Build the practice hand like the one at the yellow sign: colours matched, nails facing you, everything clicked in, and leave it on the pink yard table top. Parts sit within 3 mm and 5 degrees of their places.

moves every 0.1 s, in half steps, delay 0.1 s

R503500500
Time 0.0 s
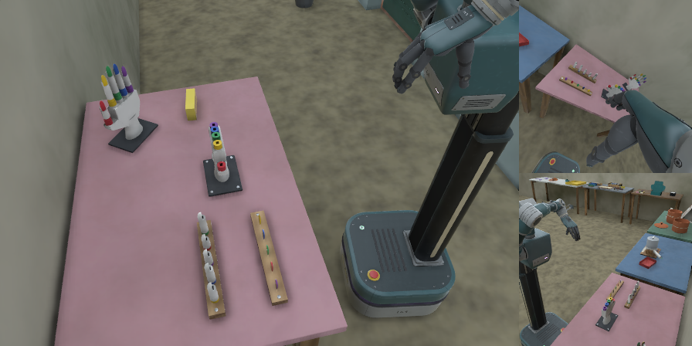C548 R578612405500600500400500497096t515488623i521606624m504606625r487607622l472604602e570555481

Rm500498500
Ri498500500m500481499r500489501l500498501
Ri496500500m500456485r500458494l502476507
Ri495500500m502446462r502437467l506446496
Rm502461457r503451448l507440468
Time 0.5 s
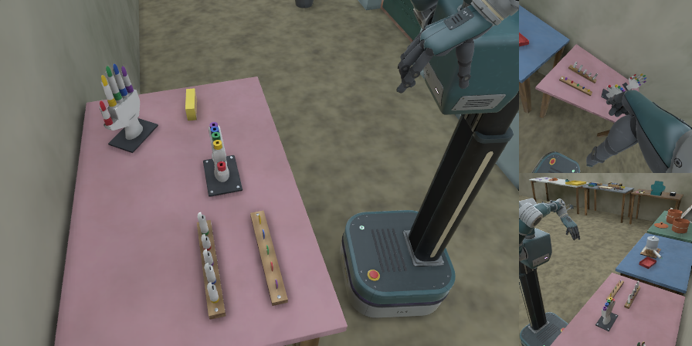C548 R578612405500600500400500497080t515488623i517606624m504560608r488560612l474574609e570555481

Ri498500500m502484471r502479458l505464455
Rl501490466
Rm500499494l500501485
Ri500499500m500500495r500501495
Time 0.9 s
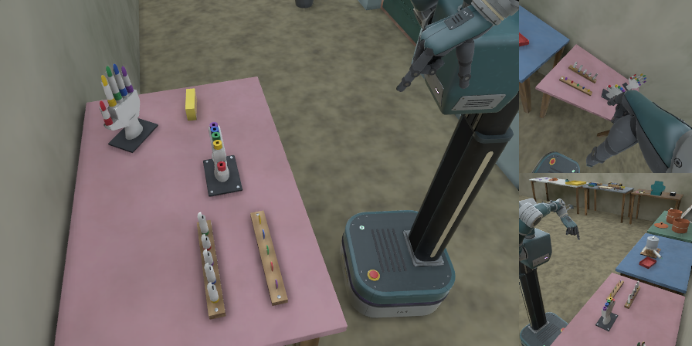C548 R578612405500600500400500497072t515488623i515605624m506544579r490539570l479538564e570555481

R502500499t500506501i500494501l500501497
R502502499t500511501i500489501e510494502
R500504500t500512501i500486501e511492504
Rt500513500i500486500l501500500
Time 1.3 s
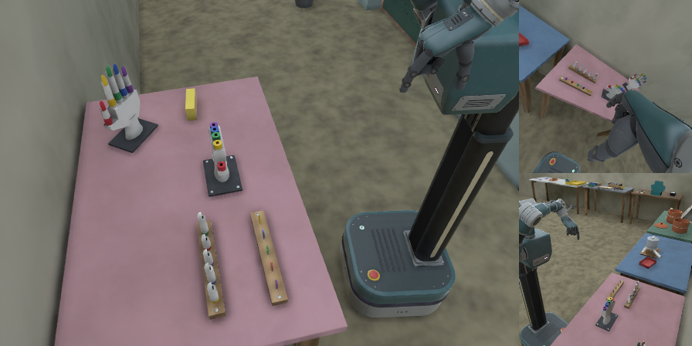C548 R577612405500600500400500497058t515496624i515596625m506544574r490540566l478539560e570555481

R503500500t500512500i500487500
Rt500513500i500487500
Rt500513500i500488500
Rt500511500i500488500
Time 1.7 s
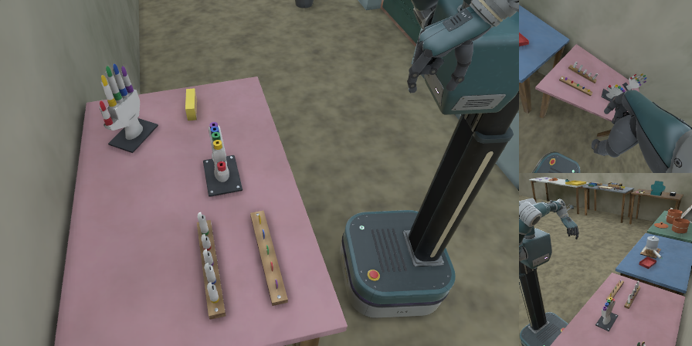C548 R577612405500600500400500497034t515512624i515578625m506544574r490540566l479539560e571554482

Rt500509500i500488500
Rt500509500i500489500
R506500501t500510500i500495500
Rt500504500
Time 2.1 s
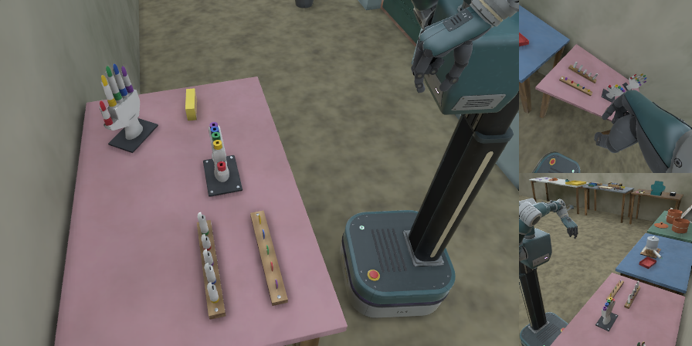C548 R577612405500600500400500497014t515524625i516564625m506544574r490540566l479539560e571554482

Rt501511497i502487496m500500499r500500499l500500499
Rt500502500i500498500m501500500r500500501l500499500
Rt500504499i500497499m501500500r501500500l500499500
Rt501516495i502487495m500500498r500500498l500500498 B500501501
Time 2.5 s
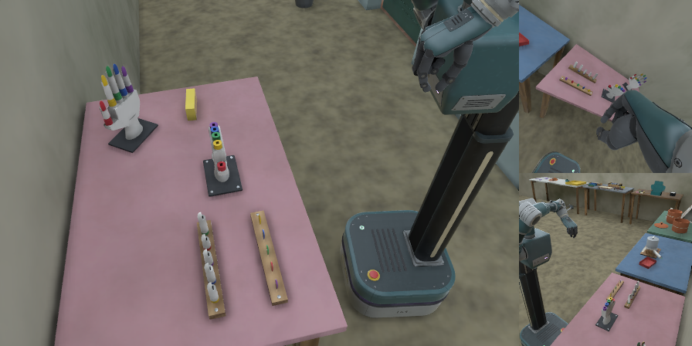C548 R578612405500600500400500497004t516532624i516558624m507544574r490540566l479539559e571554482

Rt499499501i499502501m499500500r499500500l500501500 B503507506
Rt501506498i501495498m499500499r499500499l500501499 B507519516
Rt499494503i498509503m500500502r500500501l500500501 B512534528
Rt500495502m500500501 B515547537
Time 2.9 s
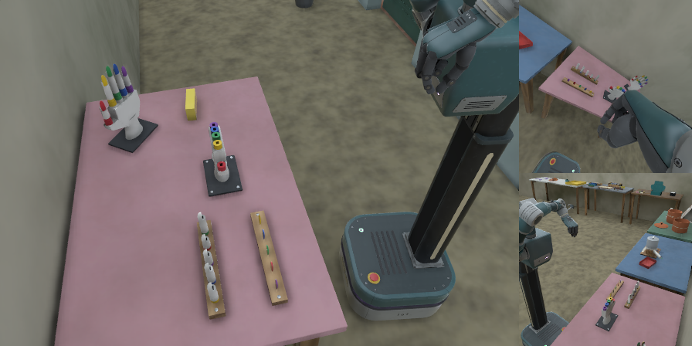C548 R578612400500600499400500494000t516538622i517553623m506544573r490540565l478539559e570554478

R500502487 B517554543
Rt500498500 B518556544
Ri500501500 B517552542
B514543535
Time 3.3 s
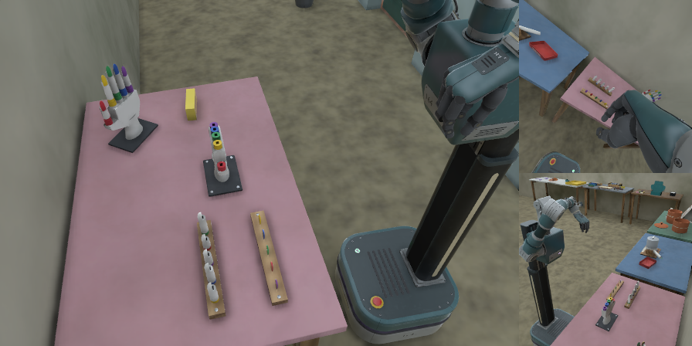C548 R580612370500600500402500482005t515532624i515561626m506544574r490540566l478539559e564554450

B510531526
B506517515
hold
hold
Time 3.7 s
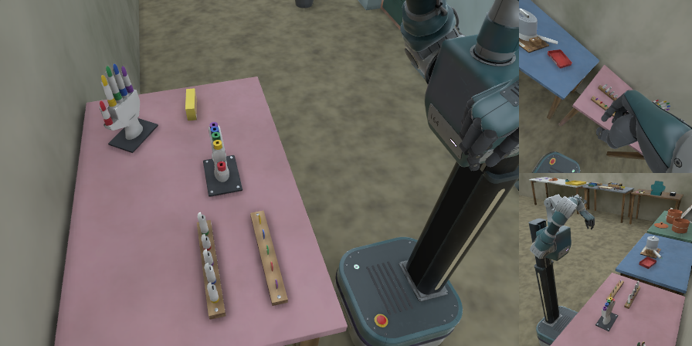C548 R583612355500600500403500475005t515532624i516561625m506544574r490540566l478539559e561554431

hold
hold
hold
hold
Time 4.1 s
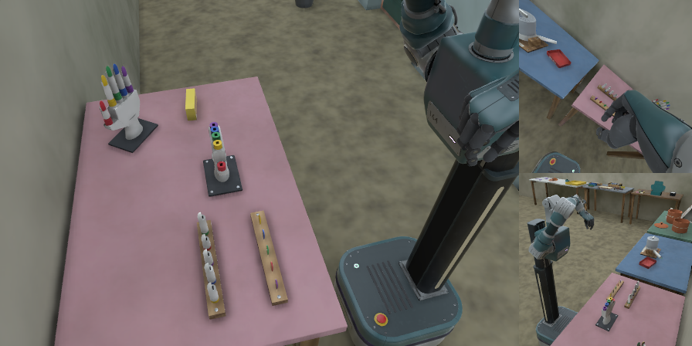C548 R583612357500600500403500476005t515532624i516561625m506544574r490540566l478539559e561554431

hold
hold
hold
R500500500
R492500496
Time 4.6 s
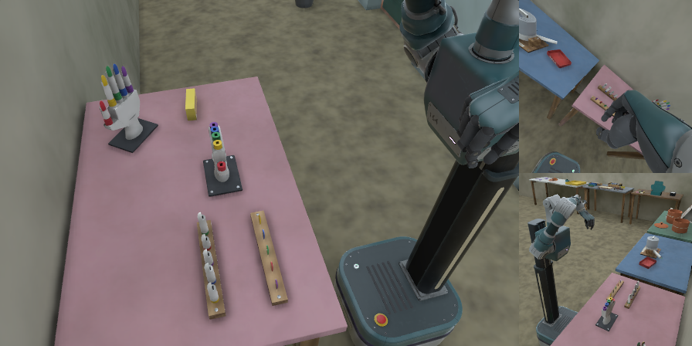C548 R583612357500600500403500476005t515532624i516561625m506544574r490540566l478539559e561554431

R477500490496500498500
R459502484493500498500e464520503
R438506478490500498500e448530503
R419514473490502498500e437540505
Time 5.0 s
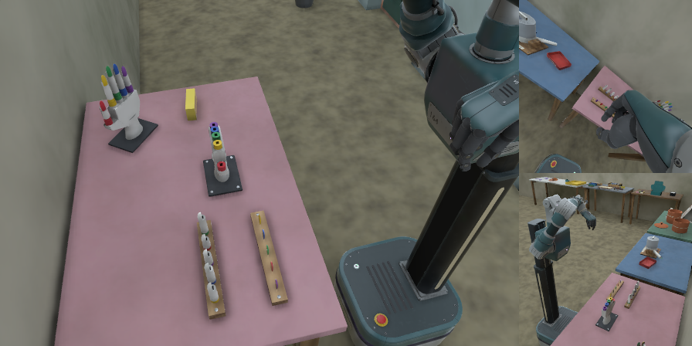C548 R578612355501600498403500476005t515532624i516561625m506544574r490540566l478539559e557556431

R402522469489502499500e429550508
R388534470489502499500e422562509
R376546474487504500500e416574514
R368564481490504500500e416584517
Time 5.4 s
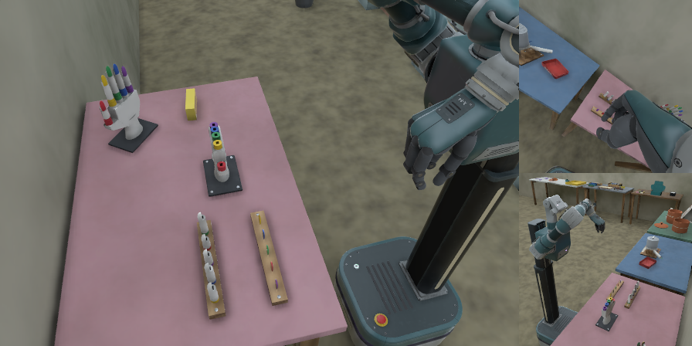C548 R559617349502600491403500477005t515532624i516561625m506544574r490540566l478539559e543566432

R363582487493506503500e420596519
R367600495e424606521
R374616504499504506500e431614523
R385630514501504507500e441616525
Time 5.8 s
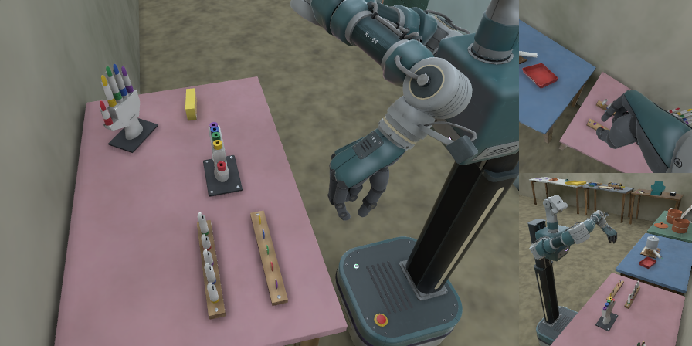C548 R531633346501599486402499480005t515532624i516561625m506544574r490540566l478539559e527585436

R397638522503504507500e451616529
R413642529505502506500e461616532
R432638534508500507500e471612531
R449632536511498507500e482600525
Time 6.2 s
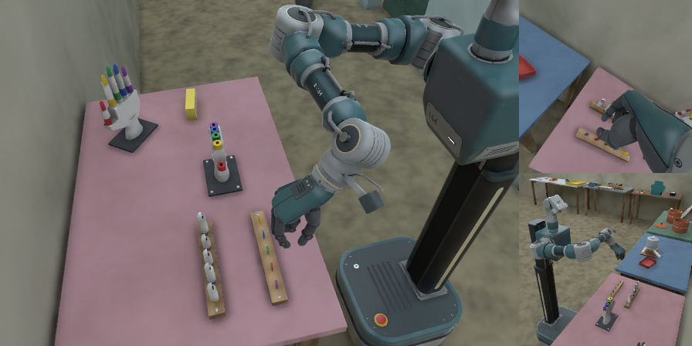C548 R509661350498599489402496482005t515532624i516561625m506544574r490540566l478539559e517608441

R465618536509498505500e489586524
R477600532508496504500
R486578527507496505500e498558517
R494558518505498503500e500546513
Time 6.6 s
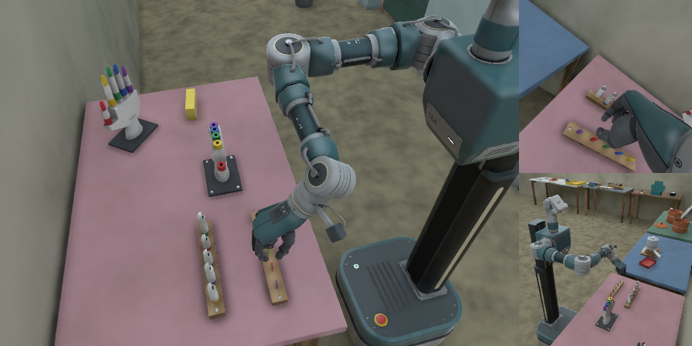C548 R500685358495600496402494479005t515532624i516561625m506544574r490540566l478539559e514626447

R499534511504500502500
R501514504
hold
hold
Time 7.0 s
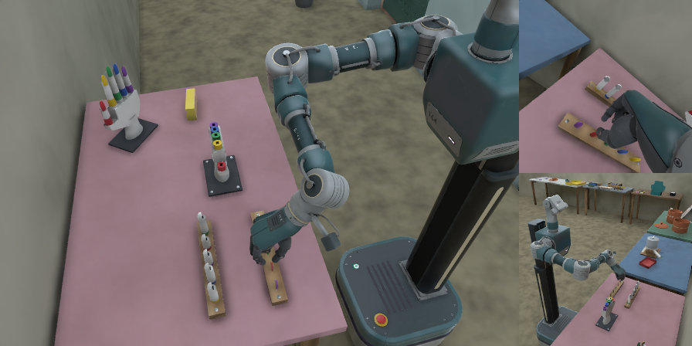C548 R499694361493600499403493478005t515532624i516561625m506544574r490540566l478539559e514632448

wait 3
R500498497
hold
hold
R504498499
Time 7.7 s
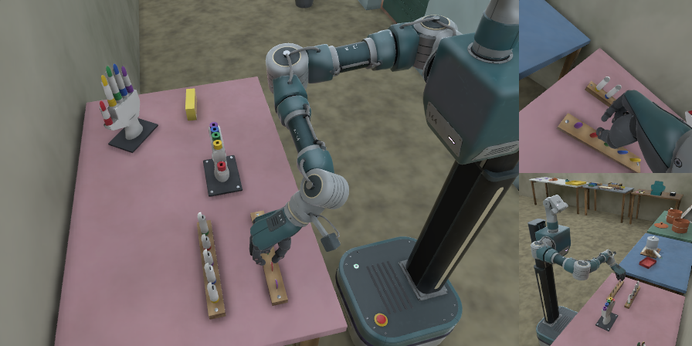C548 R499693361493600499403493478005t515532624i516561625m506544574r490540566l478539559e514632448

hold
hold
R504502505
R505508509
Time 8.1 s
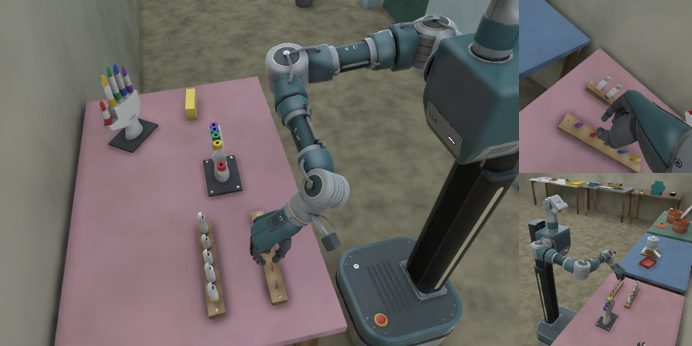C548 R499693361493600499403493478005t515532624i516561625m506544574r490540566l478539559e514632448

R507518512
R509524514500502500500
R508528509
R504528505500502500500
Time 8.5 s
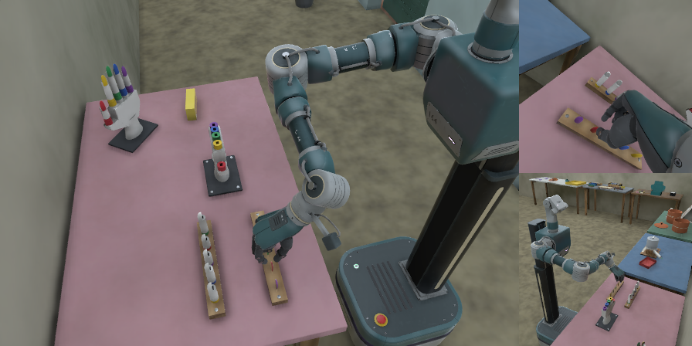C548 R500697363493600499402493479005t515532624i516561625m506544574r490540566l478539559e514633450

R502522499
R502516499
R503510497
R502506499
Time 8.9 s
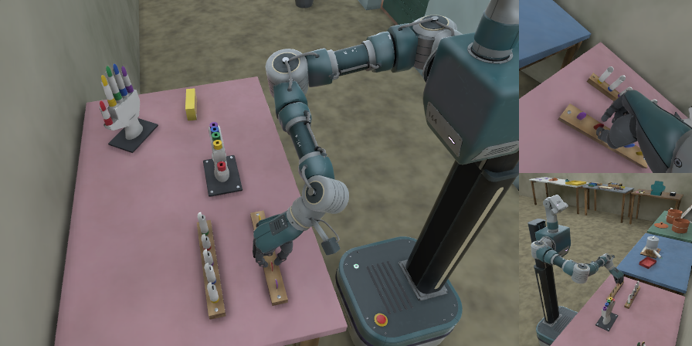C548 R500701364493600499402493479005t515532624i516561625m506544574r490540566l478539559e514636450

hold
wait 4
Rt500505500i501495500
hold
Rt500505500i501495500
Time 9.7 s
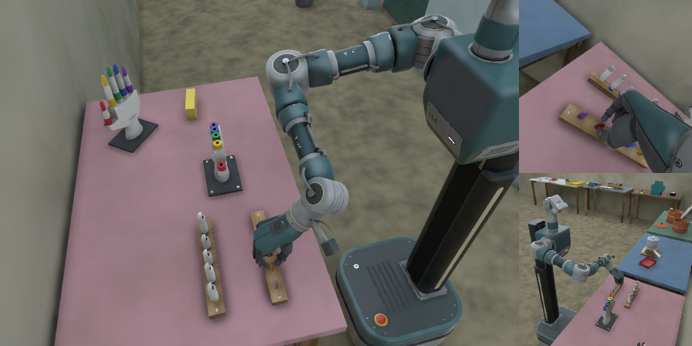C548 R500702364493600499402493480003t515533624i516560626m506544574r490540566l478539559e514637450

Rt500504500i500495500
Rt500504500i500495500
Rt500501500
Rt500505498i501494497m500500499
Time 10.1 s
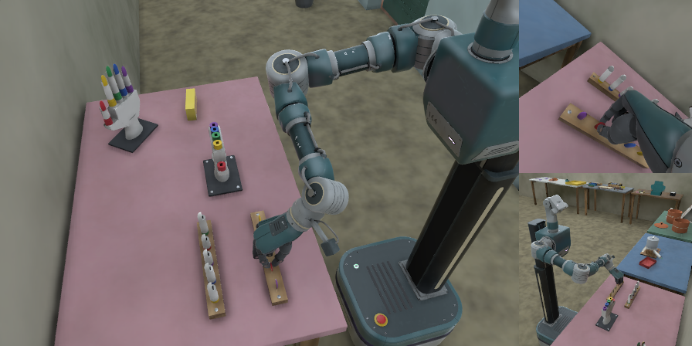C548 R500702364493600499402493480000t515538625i516555626m506544574r490540566l478539559e514637450

Rt501510496i502490496m500500497r500500497l501501498
Rt501514495i502489495
Rm500500497r500500497l501501497
Ri502488495m500500497r500500497
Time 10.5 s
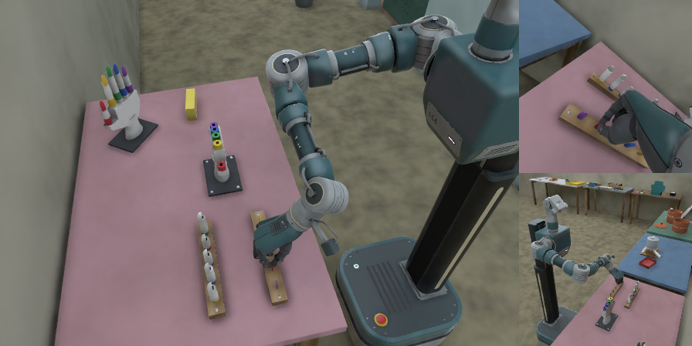C548 R500702364493600499402493480000t515539624i517553625m506544572r490540564l479540558e514637450

Rm500500497r500500497l500500498
Rm500500497r500500497l500500498
hold
Rm500500497r500501497l500501498
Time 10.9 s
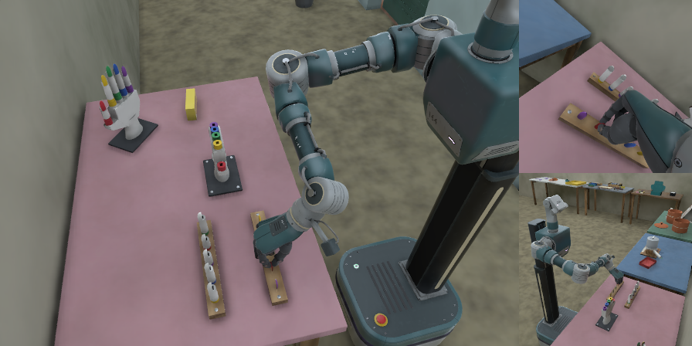C548 R500702364493600499402493480000t515539624i517553625m506544567r490540560l479540554e514637450

hold
R503494500m500500497r500501498l500501498
R503486500
R502476499
R502468499m500501498r500501499l500500499
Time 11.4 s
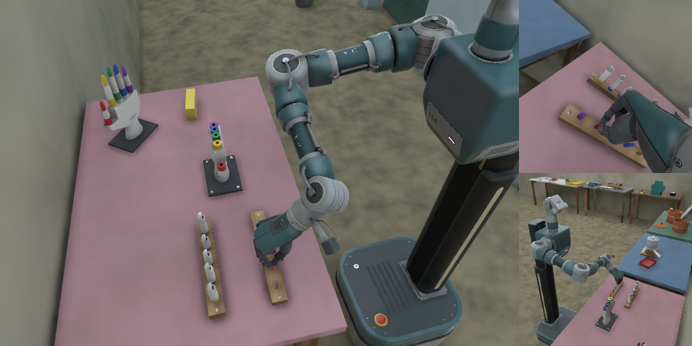C548 R500701364493600499402493480000t515539624i517553625m506544564r490541557l478541552e514636450

R498458501500502500500e497474503
R493448503e495466509
R478438510500502500500t502513496r499501499e495464517
R460438517500504500500e495466525
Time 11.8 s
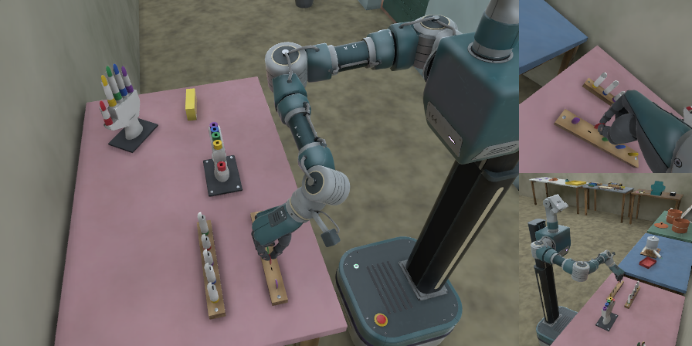C548 R499693364493600498402493481000t515539624i517553625m506545562r490542556l478541551e513631451

R442440524e495464532
R430450528500504500500
R423454532498504501500
R418470533498504501500
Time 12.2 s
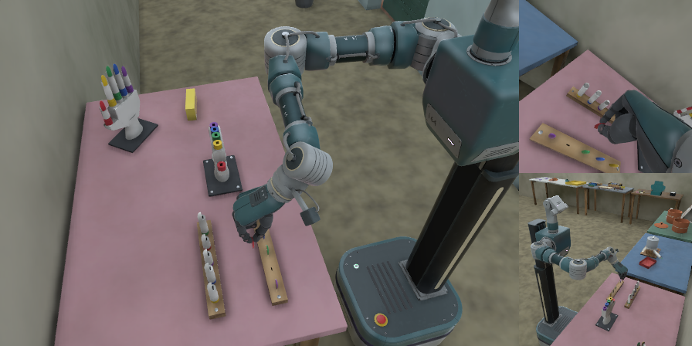C548 R488681369493600498402493483000t515539624i517553625m506545562r490543556l478542551e513625457

R415482535498504501500
R417496534498504501500e500498526
R430516528
R448532519498504501500
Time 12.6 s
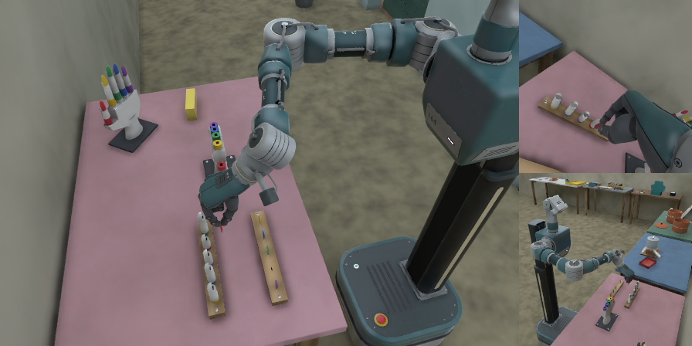C548 R471677376493600497401493486000t515540624i517553625m506545562r490543556l478542551e512624463

R472542510
R490540503
R500532500
R504522499
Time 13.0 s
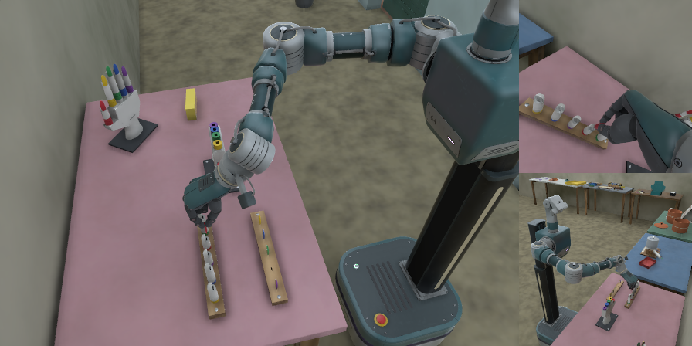C548 R463684379493600497401493487000t515540624i517553625m506545562r490543556l478542551e513627464

R504514499
R502508499
R502504499
hold
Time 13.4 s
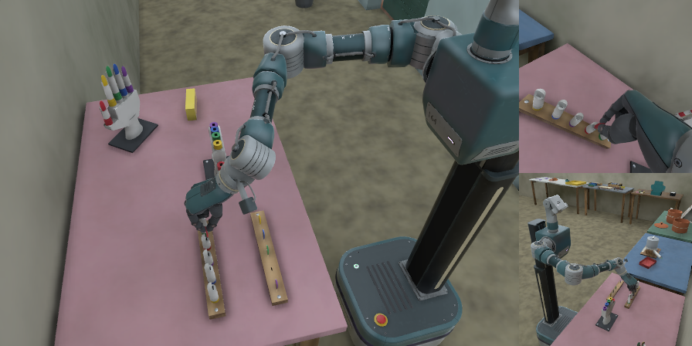C548 R463688379493600497401492487000t515540624i517553625m506545562r490543556l478542551e513630464

hold
Rt503513495i502489496r500501500
hold
hold
R502500499502502499500
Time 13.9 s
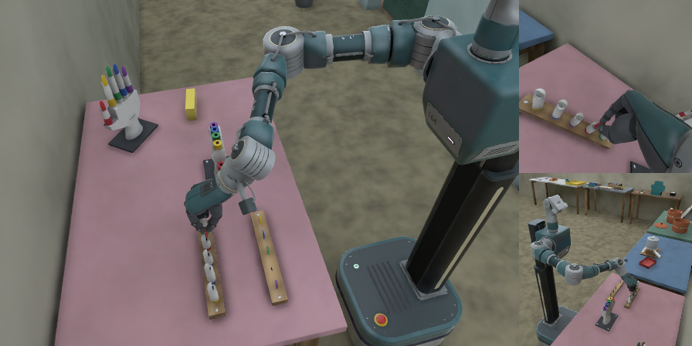C548 R463688379493600497401492487000t515540624i517554626m506545562r490543556l478542551e513630464

R496504498503502495500
R495508497504502492500
R495510497502502493500
R499510498
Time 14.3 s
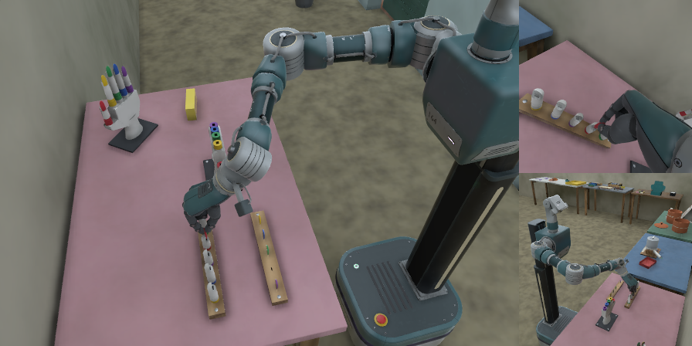C548 R463689379496600499401496488000t515540624i517554626m506545562r490543556l478542551e513630462

R502510499
R503512500
R504512499
R503508497
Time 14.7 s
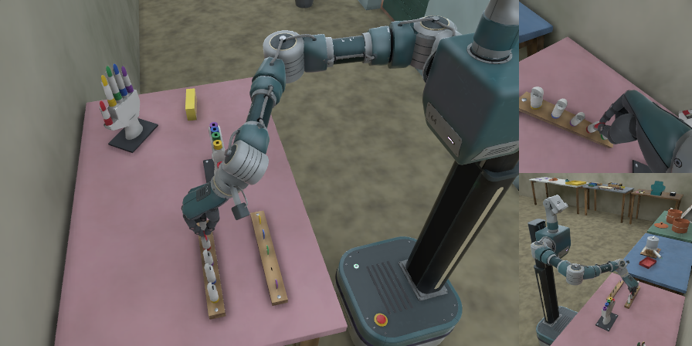C548 R462692379497600499401497489000t515540624i517554626m506545562r490543556l478542551e513632462

R502498499
hold
hold
hold
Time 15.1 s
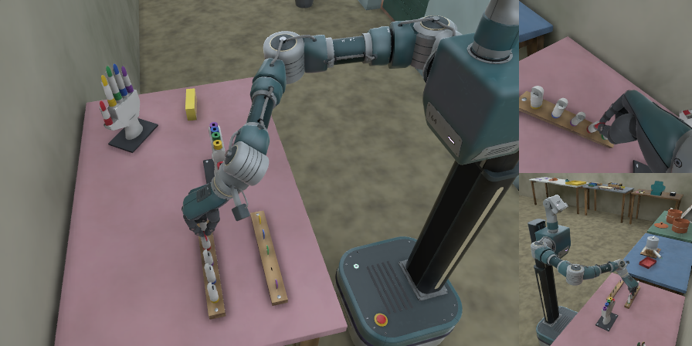C548 R462692379497600499401497489000t515540624i517554626m506545562r490543556l478542551e513632462

R504500499
hold
hold
R502504499
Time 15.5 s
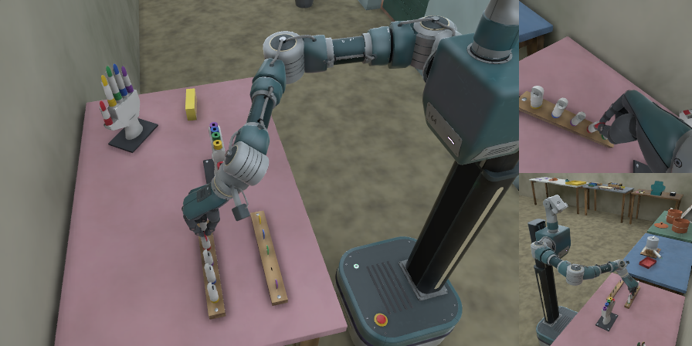C548 R462692379497600499401497489000t515540624i517554626m506545562r490543556l478542551e513632462

R502510499
R503514500
R503516500
hold
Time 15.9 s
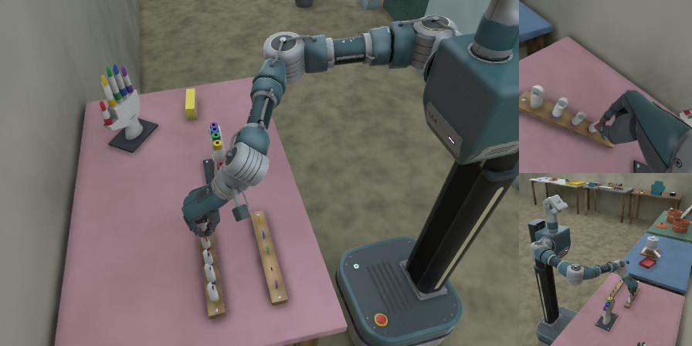C548 R462692379497600499401497489000t515540624i517554626m506545562r490543556l478542551e513632462

hold
R502508499
R503500500
R503496500
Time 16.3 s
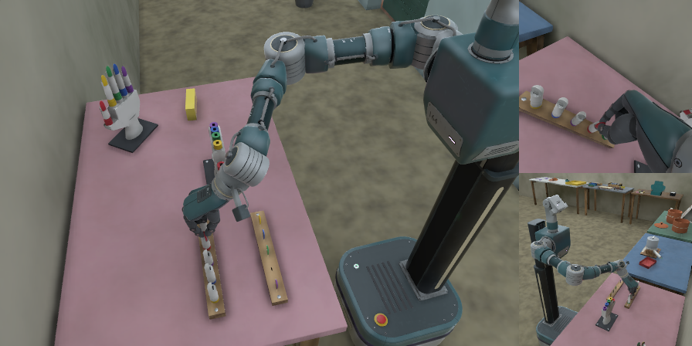C548 R462692379497600499401497489000t515540624i517554626m506545562r490543556l478542551e513632461

Rt503511496i502487495
hold
hold
hold
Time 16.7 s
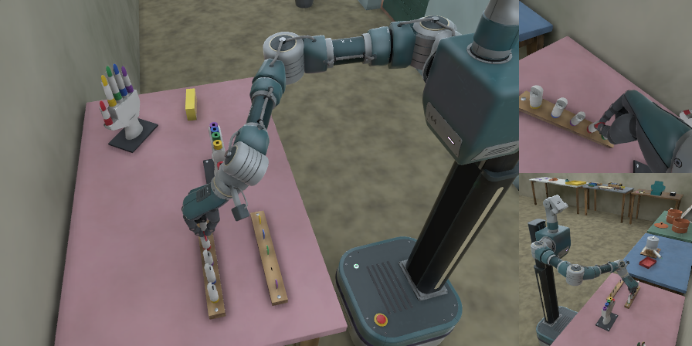C548 R462692379497600499401497489000t516540624i518553626m506545562r490543556l478542551e513632462

R503492497
R503484497
R503472497
R503462500
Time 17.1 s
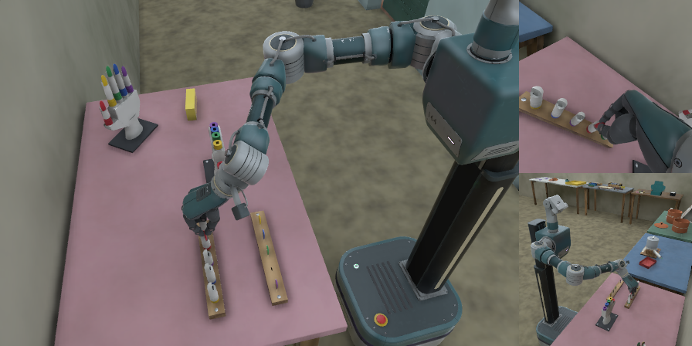C548 R462691379497600499401497489000t516540624i518553626m506545562r490543556l478542551e513631462

R503446500
R504432505e498462507
R505416516
R507404531
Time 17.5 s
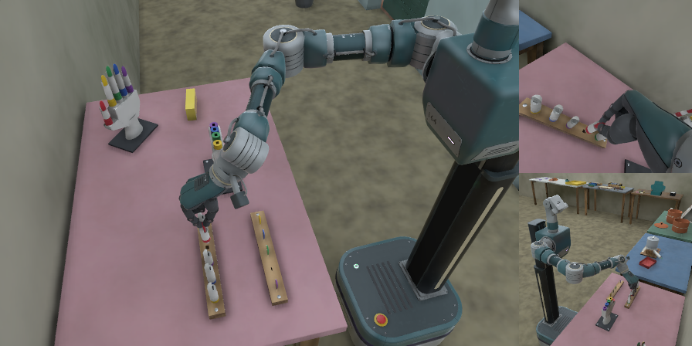C548 R462681379497600499401497489000t516540624i518553626m506545562r490543556l478542551e512626463

R510406551
R515414570
R518430589498500501500e515468585
R520444597e523476598
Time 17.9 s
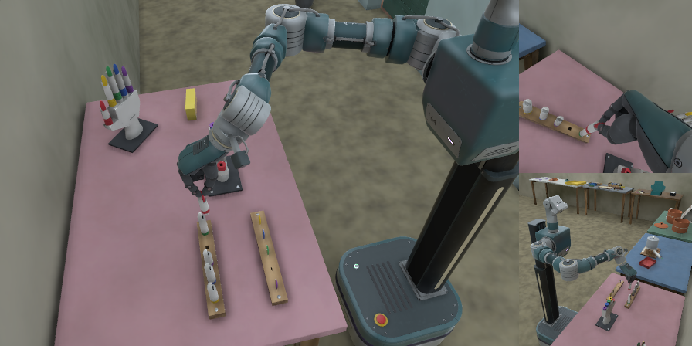C548 R465661391497600498401497489000t516540624i518553626m506545562r490543556l478542551e514616478

R522462606e530486604
R522476606e536494602
R518490596
R516498580
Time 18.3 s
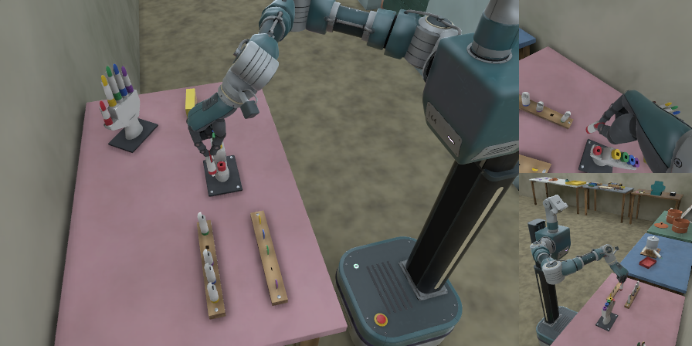C548 R468654410496600497401496489000t516540624i518553626m506545562r490543556l478542551e519614494

R513510557
R509516539
R507520518
R504520505
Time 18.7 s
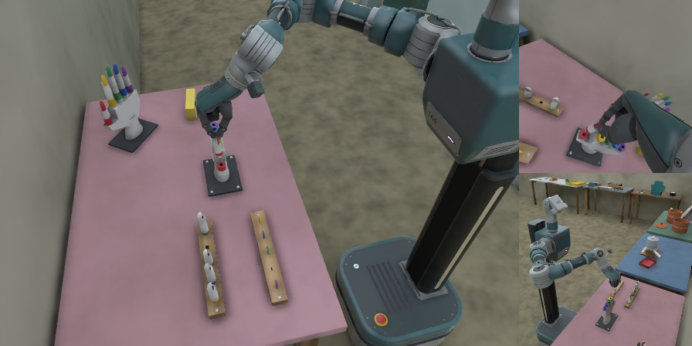C548 R470655423497600497401497489000t516540624i518553626m506545562r490543556l478542551e525616505

R503518497
R502514499
R502510499
R502506499
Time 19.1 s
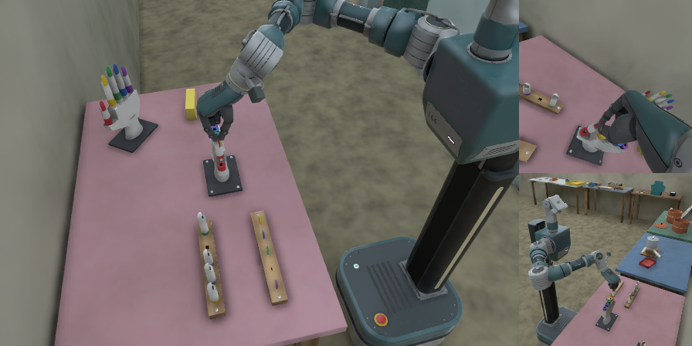C548 R470659424497600498401497489000t516540624i518553626m506545562r490543556l478542551e526618506

R503506497
hold
R504504499
hold
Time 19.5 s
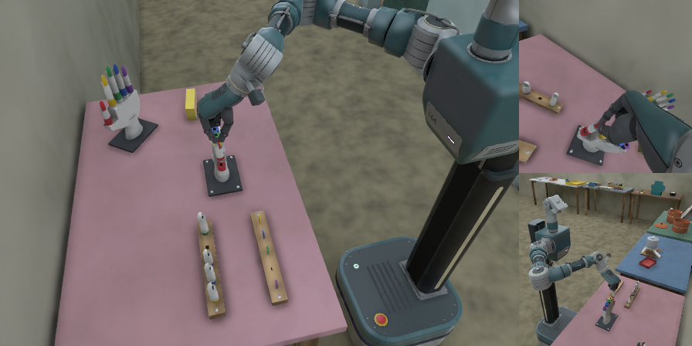C548 R470661424497600498401497489000t516540624i518553626m506545562r490543556l478542551e525619506

hold
R502500499
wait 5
R505500496501498504500
R507504497503496507500
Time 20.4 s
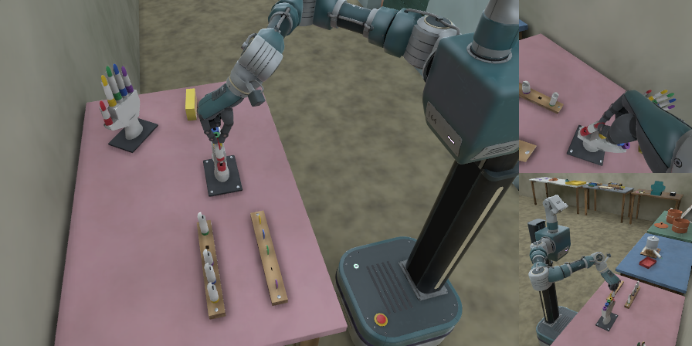C548 R470661424497600498401497489000t516540624i518553626m506545562r490543556l478542551e526619506

R509508495503496507500
R506510498
R503510497500500503500
R502512499
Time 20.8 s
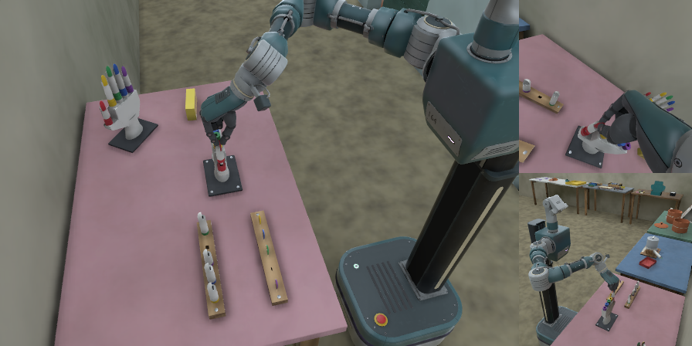C548 R471663424493600499401493487000t516540624i518553626m506545562r490543556l478542551e526620507

R503512497
R503512500
R504510499
R503510497
